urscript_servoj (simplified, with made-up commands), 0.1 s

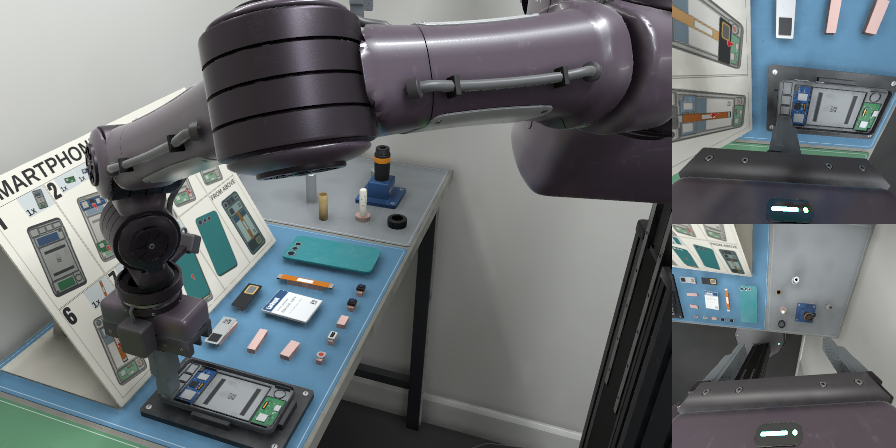R joints 0 140 25 122 -73 53 143, 363 -277 379, 0 0 -100, 0 -100 0, 110. L joints 96 37 -121 85 -63 7 37, 523 233 36, 0 0 -100, -98 19 0, 0. Torso joints 711. Base. Camera 234 730 548, 15 -86 -48, -99 -17 -1
right: servoj([0.0060, 2.4502, 0.4448, 2.1341, -1.2735, 0.9292, 2.4941])
right: rq_move(0)
left: servoj([1.6705, 0.6537, -2.1049, 1.4842, -1.1034, 0.1145, 0.6431])
left: rq_move(255)
set_torso([0.711])
set_base([0.000, 0.000, 0.0000])

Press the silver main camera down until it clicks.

right: servoj([0.0102, 2.4509, 0.4450, 2.1340, -1.2764, 0.9326, 2.4919])
left: servoj([1.6796, 0.6627, -2.1009, 1.5065, -1.1121, 0.1094, 0.6533])
left: rq_move(199)
set_base([0.000, 0.000, -0.0004])
